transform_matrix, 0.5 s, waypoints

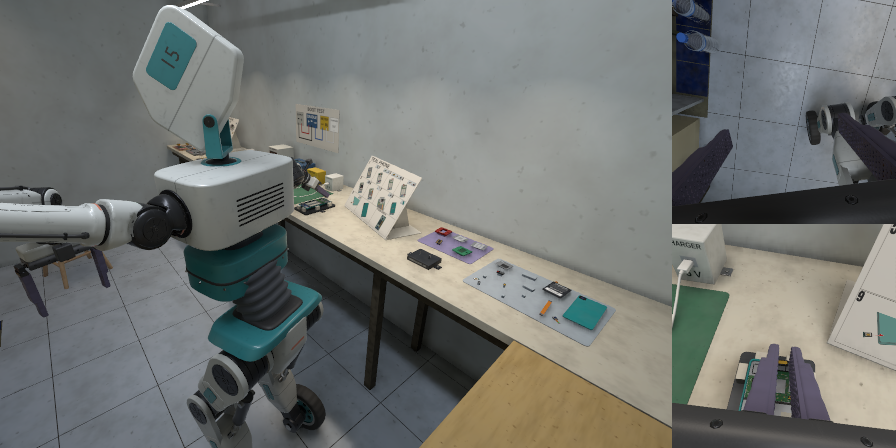R 262 -806 863, -24 -73 -64, -95 31 0, 13. L 288 328 914, 0 0 -100, 0 -100 0, 128. Base. Camera -619 563 1446, 46 -78 -42, -85 -52 2
right matrix: -0.195 -0.951 -0.239 0.262 -0.611 0.309 -0.729 -0.806 0.768 0.004 -0.641 0.863; gripper: 0.013
left matrix: 1.000 0.001 0.001 0.288 0.001 -1.000 -0.001 0.328 0.001 0.001 -1.000 0.914; gripper: 0.128
base: 0.000 0.000 0.000

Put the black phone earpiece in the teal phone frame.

right matrix: -0.194 -0.953 -0.233 0.263 -0.610 0.303 -0.732 -0.808 0.769 0.000 -0.640 0.848; gripper: 0.011
left matrix: 1.000 0.001 0.001 0.288 0.001 -1.000 0.000 0.328 0.001 0.000 -1.000 0.914
